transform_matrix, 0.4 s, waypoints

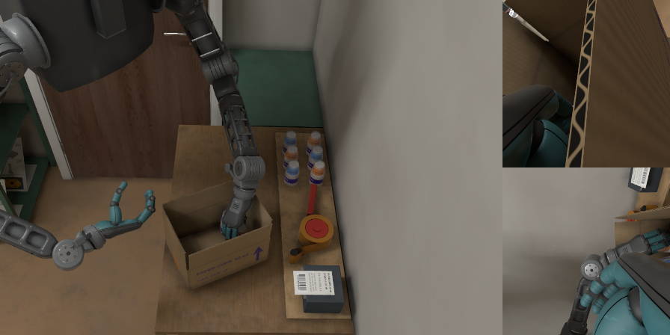R 299 -134 384, -41 79 45, 65 60 -47, 53, tips 15 13 124, 21 81 126, 4 81 125, -12 81 122. L 431 108 87, 13 15 -98, -18 97 13, 48, tips 15 -15 125, 21 -78 125, 4 -78 126, -12 -78 122. Base. Camera 1010 -547 1398, -42 50 -76, 74 68 5
right matrix: 0.638 0.650 -0.413 0.299 -0.099 0.600 0.794 -0.134 0.764 -0.465 0.447 0.384; gripper: 0.053; thumb: 0.015 0.013 0.124; index: 0.021 0.081 0.126; middle: 0.004 0.081 0.125; ring: -0.012 0.081 0.122
left matrix: -0.974 -0.184 0.133 0.431 -0.163 0.975 0.152 0.108 -0.158 0.126 -0.979 0.087; gripper: 0.048; thumb: 0.015 -0.015 0.125; index: 0.021 -0.078 0.125; middle: 0.004 -0.078 0.126; ring: -0.012 -0.078 0.122
base: 0.000 0.000 0.000

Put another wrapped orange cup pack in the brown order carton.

right index: 0.021 0.080 0.125; middle: 0.004 0.080 0.125; ring: -0.012 0.082 0.122
left matrix: -0.972 -0.192 0.132 0.431 -0.172 0.973 0.153 0.112 -0.158 0.126 -0.979 0.189; gripper: 0.049; thumb: 0.015 -0.015 0.124; index: 0.021 -0.077 0.125
